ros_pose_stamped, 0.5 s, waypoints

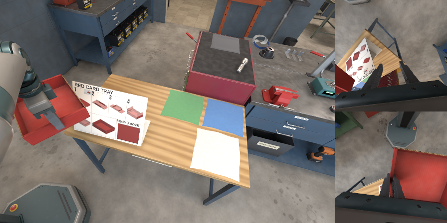R 505 -109 1164, 0 0 -100, -1 100 0, 9. L 505 330 1151, 50 0 -87, 0 100 0, 60. Base. Camera 564 -568 1650, 46 43 -78, 75 -65 8
right_pose: {position: {x: 0.5047, y: -0.1094, z: 1.1636}, orientation: {x: -0.005, y: 1.000, z: -0.001, w: 0.001}}
right_gripper: {position: 0.0086}
left_pose: {position: {x: 0.5052, y: 0.3302, z: 1.1510}, orientation: {x: 0.001, y: 0.966, z: 0.002, w: 0.259}}
left_gripper: {position: 0.0604}
base: {forward: 0.0000, left: 0.0000, turn_left: 0.000}

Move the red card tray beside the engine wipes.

right_pose: {position: {x: 0.5044, y: -0.1095, z: 1.1639}, orientation: {x: -0.005, y: 1.000, z: 0.001, w: 0.001}}
right_gripper: {position: 0.0066}
left_pose: {position: {x: 0.5049, y: 0.3300, z: 1.1512}, orientation: {x: 0.000, y: 0.966, z: 0.003, w: 0.259}}
base: {forward: 0.0221, left: -0.0738, turn_left: 0.044}
